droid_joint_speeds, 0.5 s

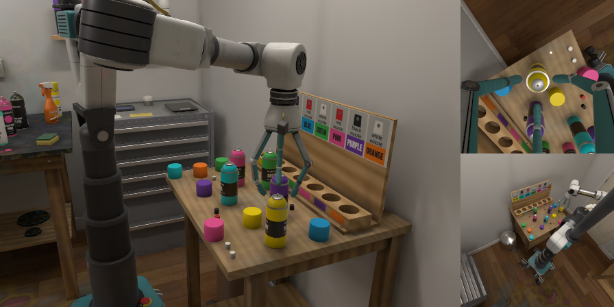R joints 88 112 -100 133 82 -80 -87, 268 -542 1003, 0 0 -100, -31 95 0, 64, tips 0 -38 199, 33 19 200, -33 19 200. Torso joints 471. Base. Camera -272 -1122 1364, 54 78 -33, 82 -57 1

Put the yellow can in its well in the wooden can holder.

[-0.10, -0.08, -0.23, -0.07, -0.19, 0.27, 0.05, 0.63, 0.000, 0.000, 0.000, 0.000, 0.000, 0.000, 0.000, 0.000, 0.000, -0.001, 0.000, 0.000, 0.000]
